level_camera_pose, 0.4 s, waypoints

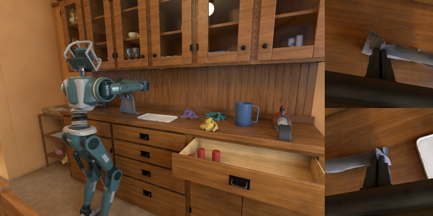R -314 238 1747, 34 79 50, 83 -1 -56, 2. L -452 239 1843, 35 79 50, 82 -1 -57, 2. Base. Camera 599, -1 20 98, 100 3 0
R421560687534579550583499444002 L387560711535579550582499443002 B500500500

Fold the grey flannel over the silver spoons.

R418561681531584545583500444003 L383561705531584545582500443003
